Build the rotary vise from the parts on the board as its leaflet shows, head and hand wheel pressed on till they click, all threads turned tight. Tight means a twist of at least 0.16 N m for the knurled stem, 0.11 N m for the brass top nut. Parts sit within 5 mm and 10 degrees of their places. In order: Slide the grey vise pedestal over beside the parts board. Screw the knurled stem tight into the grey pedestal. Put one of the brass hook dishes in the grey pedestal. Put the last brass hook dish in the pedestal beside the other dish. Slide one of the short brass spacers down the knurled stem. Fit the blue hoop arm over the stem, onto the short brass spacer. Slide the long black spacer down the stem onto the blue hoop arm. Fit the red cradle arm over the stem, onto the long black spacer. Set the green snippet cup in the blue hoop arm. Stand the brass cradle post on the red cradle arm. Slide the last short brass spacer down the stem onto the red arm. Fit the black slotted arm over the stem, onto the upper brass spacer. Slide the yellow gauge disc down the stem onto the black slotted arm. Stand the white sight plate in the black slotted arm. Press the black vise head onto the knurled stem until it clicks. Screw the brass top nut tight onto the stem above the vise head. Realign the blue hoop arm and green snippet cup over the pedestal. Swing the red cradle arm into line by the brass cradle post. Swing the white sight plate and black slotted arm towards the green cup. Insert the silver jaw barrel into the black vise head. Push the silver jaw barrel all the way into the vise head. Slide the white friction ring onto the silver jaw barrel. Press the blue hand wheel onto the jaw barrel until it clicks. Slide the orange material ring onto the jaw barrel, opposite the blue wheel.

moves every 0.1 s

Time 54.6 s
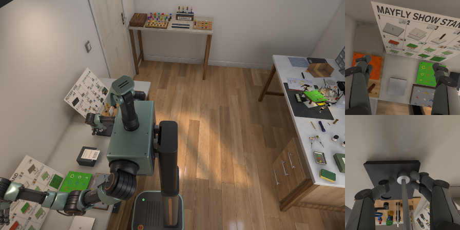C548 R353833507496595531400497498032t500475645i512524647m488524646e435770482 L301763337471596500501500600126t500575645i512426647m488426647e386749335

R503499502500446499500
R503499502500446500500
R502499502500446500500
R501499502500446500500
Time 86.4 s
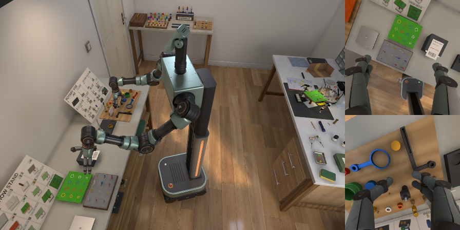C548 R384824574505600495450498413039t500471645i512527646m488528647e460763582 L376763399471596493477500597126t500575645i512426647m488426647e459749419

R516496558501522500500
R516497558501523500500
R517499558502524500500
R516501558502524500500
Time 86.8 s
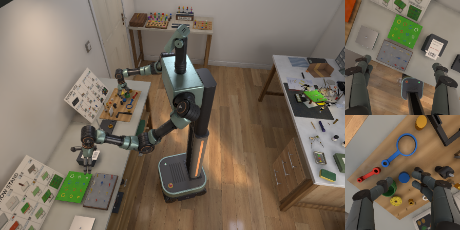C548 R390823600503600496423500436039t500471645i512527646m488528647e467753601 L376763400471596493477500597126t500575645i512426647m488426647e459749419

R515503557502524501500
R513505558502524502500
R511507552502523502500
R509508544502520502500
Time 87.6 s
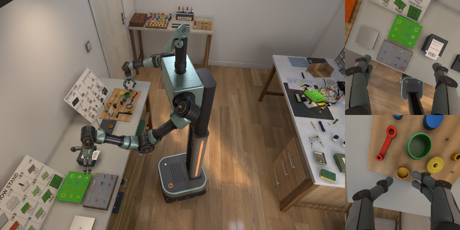C548 R397828632498600500402498480039t500471645i512527646m488528647e470742612 L376763399471596493477500597126t500575645i512426647m488426647e459749419

hold
R501499499
hold
R501500499t500499500i500502500m500501500
R501507497499499501500
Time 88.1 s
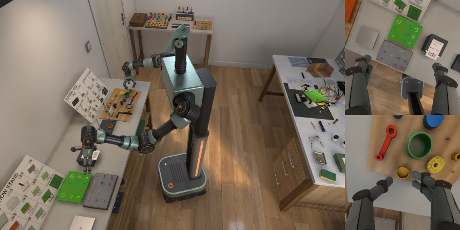C548 R397829632498600500402498479040t500471645i512528646m488528647e470742611 L376763399471596493477500597126t500575645i512426647m488426647e459749419

R501514496
R501516497
R501515498
R501509499500500500500
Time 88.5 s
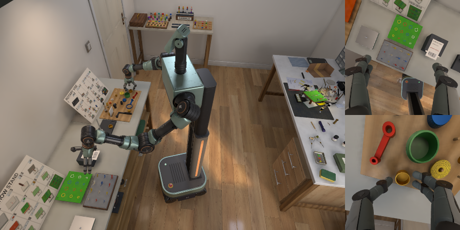C548 R396836631497600499402497479042t500470645i512529646m488529647e468747607 L376763399471596493477500597126t500575645i512426647m488426647e459749419

hold
R502498500
hold
hold
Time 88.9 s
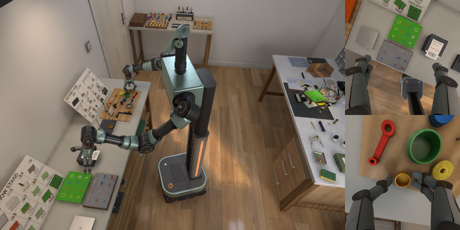C548 R396837631497600499402497479042t500470645i512529646m488529647e468747607 L376763400471596493477500597126t500575645i512426647m488426647e459749419

hold
Rt500508500i500492500m500492500
Rt500501500i500499500m500499500
Rt500505499i500496499m500496499
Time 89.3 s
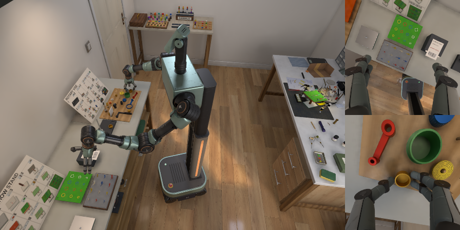C548 R396837631497600499402497479035t500474645i512526646m488525647e468747607 L376763400471596493477500597126t500575645i512426647m488426647e459749419

Rt500505500i500496500m500495500
Rt500504500m500495500
Rt500504501
Rt500499500i500496500m500501500
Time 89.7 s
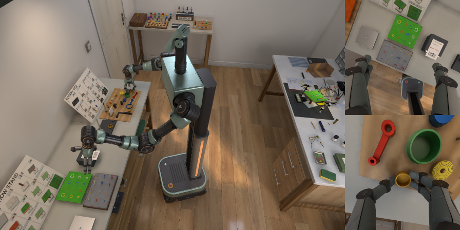C548 R396836631497600499402497479028t500477646i512522646m488523647e468747607 L376763399471596493477500597126t500575645i512426647m488426647e459749419

Rt500502499i500499499m500498499
Rt500508497i500495498m500494498
Rt500510497i500494498m500492498
hold
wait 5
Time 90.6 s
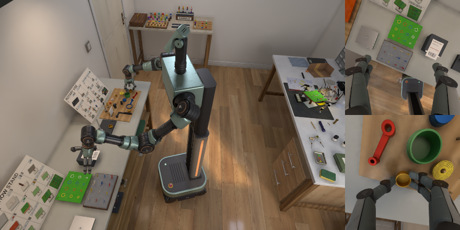C548 R396837631497600499402497479026t500478645i512521646m488522646e468747607 L376763400471596493477500597126t500575645i512426647m488426647e459749419

R501494499
R501486500
R503477494
R505472481500501500500
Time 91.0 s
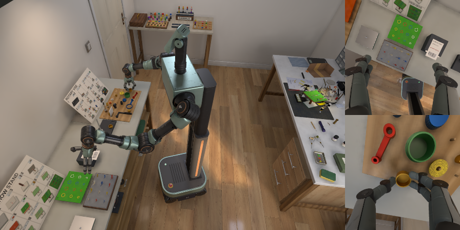C548 R396832630497600499402497479026t500478645i512521646m488522646e470744610 L376763400471596493477500597126t500575645i512426647m488426647e459749419

R506473466
R506476452500502500500t500510497i500493499m500492498
R504481443499503500500t500511496i500492498
R501485441499503500500t500512496i500491498m500490498
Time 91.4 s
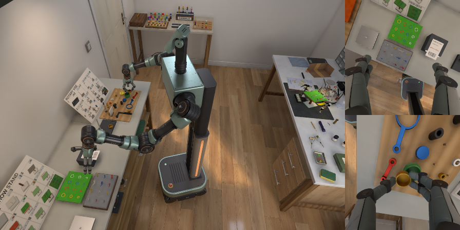C548 R398822611497600499402497482026t500478645i512521646m488522646e476739615 L376763400471596493477500597126t500575645i512426647m488426647e459749419

R498488440499503500500m500490497
R495490439500503500500t500510497i500492498m500491498
R493493440500503500500t500508497i500494498m500493498
R490495441500503500500
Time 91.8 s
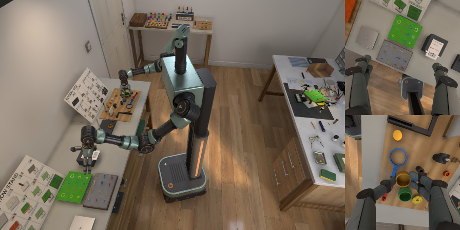C548 R395818586497600499401497486026t500478645i512521646m488522647e475752604 L376763400471596493477500597126t500575645i512426647m488426647e459749419

R487498440500503500500
R484500440500503500500
R483502443500503500500
R480504445500503500500t500509498
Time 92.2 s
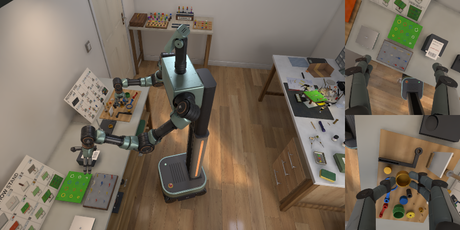C548 R388819561497600499400497491026t500478645i512521646m488522647e467767579 L376763399471596493477500597126t500575645i512426647m488426647e459749419

R477508445t500509497
R475511447500502500500
R476514453500503500500t500511497i500493498m500491498
R477516460t500512496i500491497m500490497
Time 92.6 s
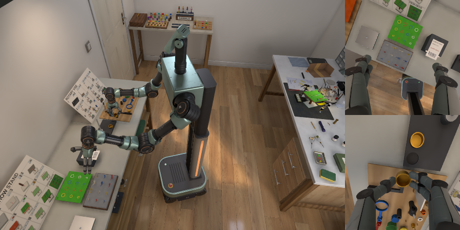C548 R377824538498600499400498495026t500478645i512521646m488522647e456769554 L376763399471596493477500597126t500575645i512426647m488426647e459749419

R483517473500501501500
R491516487t500512496
R497513495
hold
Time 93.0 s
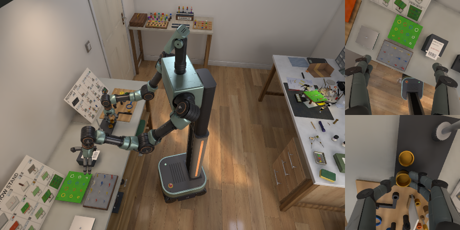C548 R371831530498600500400498495026t500479645i512521646m488521647e451766546 L376763399471596493477500597126t500575645i512426647m488426647e459749419

Rt500510497i500493498m500491497
Rt500508498i500494499m500493498
hold
R501500501t500509497
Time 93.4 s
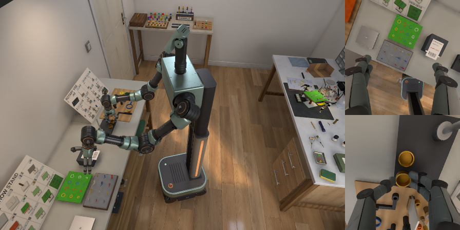C548 R371832530497600499400497495026t500478645i512521646m488521647e451767546 L376763399471596493477500597126t500575645i512426647m488426647e459749419

R501502503
R501504503501500501500
R501505502
R501506500
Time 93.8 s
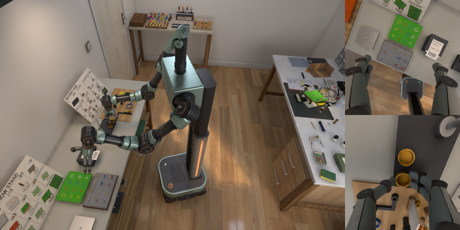C548 R371834531497600500400497495026t500478645i512521647m488521647e451767546 L376763399471596493477500597126t500575645i512426647m488426647e459749419

R501506500
R501505500
hold
hold
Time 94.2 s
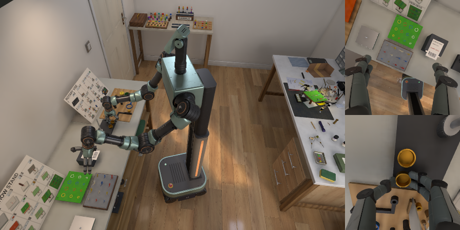C548 R371836531496600500400497495026t500478645i512521647m488521647e451766546 L376763399471596493477500597126t500575645i512426647m488426647e459749419

Rt500511496i500493497m500491497
Ri500492497
Rt500506498i500496499m500495499
Rt500500501i500500501m500500501
Rt500498500i500502500m500502500
Rt500497500i500503500m500503500
Rt500496500i500504500m500504500
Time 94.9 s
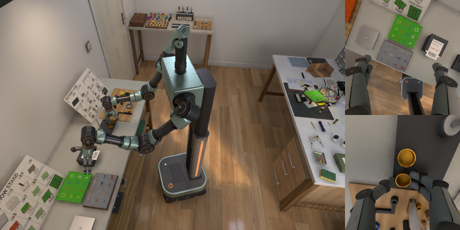C548 R371836531497600500400497495030t500476645i512523646m488523647e451766546 L376763399471596493477500597126t500575645i512426647m488426647e459749419

Rt500495500i500505500m500505500
Ri500505500m500506500
Ri500505500
Rm500504500
